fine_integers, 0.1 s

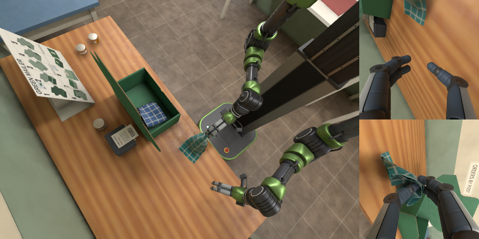R 458 -64 176, 93 3 -36, 36 1 93, 0, tips 0 -6 147, 12 6 148, -12 6 148. L 579 149 132, 38 -55 -74, -43 61 -67, 33, tips 0 25 145, 12 -25 147, -12 -25 147. Base. Camera 765 -51 934, -28 -19 -94, -79 60 12
45838,-6442,17550,14594,15010,10269,0,0,-593,14688,1151,555,14815,-1151,577,14795,57914,14942,13218,-8270,26221,-10052,3285,0,2530,14548,1152,-2467,14682,-1152,-2463,14667,0,0,0

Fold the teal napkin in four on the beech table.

48267,-7384,23044,14461,15973,10353,38,0,690,14098,1151,-519,14330,-1151,-447,14377,57907,14947,13223,-8271,26220,-10053,3275,0,2507,14542,1152,-2416,14675,-1152,-2412,14660,-5,4,0
